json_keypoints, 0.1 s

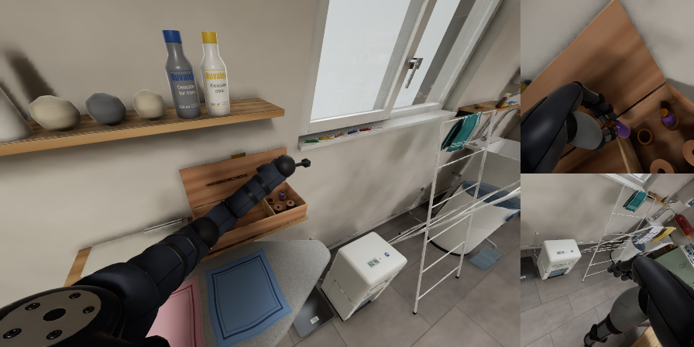R 335 -512 1441, 0 0 -100, 100 0 0, 96, tips 15 -12 123, 21 106 124, 4 106 125, -13 107 122, -28 104 102. L 689 266 1119, 13 15 -98, -67 -71 -19, 8, tips 15 -35 125, 24 -57 125, 6 -58 126, -10 -43 56, -22 -42 51. Base. Head 26 34. Camera 130 38 1581, 74 36 -56, 44 -90 0
{"right": {"points": [334.8, -511.5, 1561.5, 276.8, -511.5, 1441.5, 392.8, -511.6, 1441.5], "thumb": [14.9, -12.0, 123.1], "index": [21.1, 105.6, 124.2], "middle": [3.9, 106.3, 125.3], "ring": [-12.5, 106.7, 121.6], "little": [-28.2, 104.4, 102.2]}, "left": {"points": [673.3, 248.9, 1236.9, 679.4, 256.4, 1116.5, 698.1, 276.1, 1121.9], "thumb": [14.9, -34.9, 124.5], "index": [23.8, -57.3, 125.1], "middle": [6.0, -57.8, 126.0], "ring": [-9.8, -42.7, 55.7], "little": [-21.9, -42.0, 51.2]}, "base": [0.0, 0.0, 0.000], "head": [0.451, 0.599]}

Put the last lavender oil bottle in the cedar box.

{"right": {"points": [334.4, -511.2, 1561.7, 276.4, -511.1, 1441.7, 392.4, -511.1, 1441.7]}, "left": {"points": [683.7, 244.4, 1222.6, 692.7, 254.1, 1102.9, 706.2, 268.3, 1106.7], "thumb": [15.2, -47.6, 120.6], "index": [22.7, -52.1, 123.1], "middle": [6.0, -50.9, 123.0], "ring": [-10.2, -42.2, 56.1], "little": [-21.4, -41.2, 51.4]}, "base": [0.0, 0.1, 0.000], "head": [0.449, 0.600]}
